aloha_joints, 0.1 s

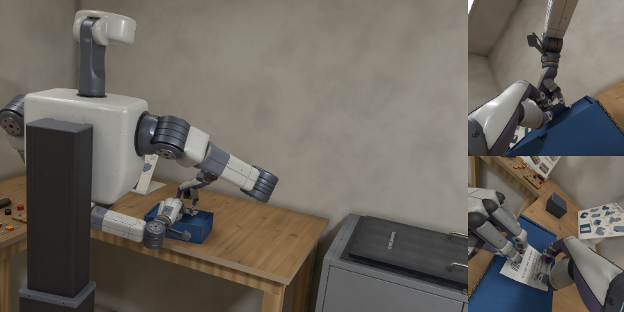R joints 49 47 -64 92 89 -57 -47, 526 -166 938, 0 1 -100, 22 98 1, 26, tips 15 26 125, 23 68 126, 6 67 125, -10 40 66, -21 39 59. L joints 24 -6 -91 75 -76 -86 100, 451 -165 951, 89 -4 -45, -45 2 -89, 0, tips 16 -39 124, 24 -52 126, 6 -53 125, -10 -43 56, -22 -42 51. Torso joints 820. Base. Camera -1173 -608 1630, 95 16 -26, 19 -98 10
[0.420, -0.098, -1.587, 1.311, -1.332, -1.504, 1.739, 0.00, 0.016, -0.039, 0.124, 0.024, -0.052, 0.126, 0.006, -0.053, 0.125, -0.010, -0.043, 0.056, -0.022, -0.042, 0.051, 0.855, 0.818, -1.108, 1.601, 1.561, -1.001, -0.814, 0.27, 0.015, 0.026, 0.125, 0.023, 0.068, 0.126, 0.006, 0.067, 0.125, -0.010, 0.040, 0.066, -0.021, 0.039, 0.059, 0.820, 0.000, 0.000, 0.000]

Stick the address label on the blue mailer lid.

[0.425, -0.100, -1.582, 1.312, -1.329, -1.500, 1.734, 0.00, 0.016, -0.039, 0.123, 0.024, -0.052, 0.125, 0.006, -0.053, 0.124, -0.010, -0.044, 0.056, -0.021, -0.041, 0.052, 0.852, 0.816, -1.110, 1.594, 1.562, -0.999, -0.821, 0.27, 0.015, 0.026, 0.125, 0.023, 0.068, 0.126, 0.006, 0.067, 0.126, -0.010, 0.041, 0.066, -0.021, 0.039, 0.059, 0.819, 0.000, 0.000, 0.000]
